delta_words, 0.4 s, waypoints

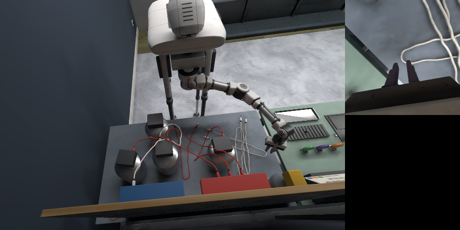R 564 1119 388, -7 99 -16, -91 0 42, 22. Base. Camera 1910, -8 84 54, 100 9 0

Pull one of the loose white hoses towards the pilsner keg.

R left 5 down 39 near 11 cw 2 B500500500
